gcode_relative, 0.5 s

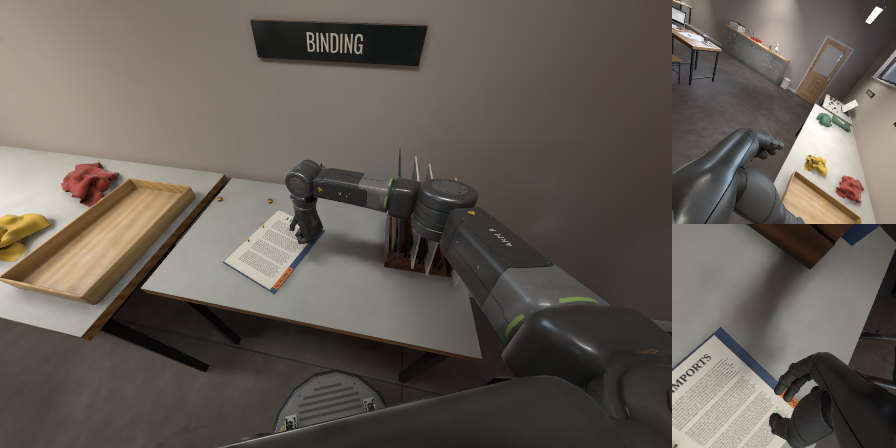R 530 29 922, 29 59 -75, -44 -61 -65, 21, tips 15 29 124, 24 65 125, 6 65 125, -10 40 65, -21 39 59. L 237 469 1392, 84 27 -48, 34 -94 6, 96, tips 15 12 123, 21 -106 124, 4 -106 125, -13 -107 122, -28 -104 102. Base. Head -10 48. Camera 69 -10 1459, 66 -12 -74, -17 -98 0

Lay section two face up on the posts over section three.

T1 G91 G1 X1.8 Y-61.9 Z101.3 A5.6 B10.0 C-21.8 S20.7
T2 G91 G1 X0.1 Y-0.9 Z0.3
